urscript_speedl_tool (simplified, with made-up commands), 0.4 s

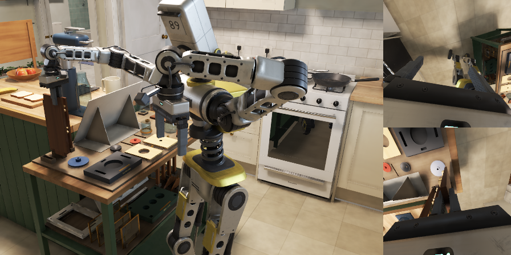R -563 476 1412, -1 100 0, -50 0 -86, 12. L -49 379 815, 0 100 0, -50 0 86, 110. Base. Camera 804, 0 38 92, 100 -1 0

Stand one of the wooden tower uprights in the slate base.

right: speedl(in_tool([0.271, -0.012, -0.028, 0.00, 0.00, 0.00]), a=5)
right: rq_move(255)
left: speedl(in_tool([0.000, 0.000, 0.000, 0.00, 0.00, 0.00]), a=5)
left: rq_move(0)
set_base([0.000, 0.000, 0.000])
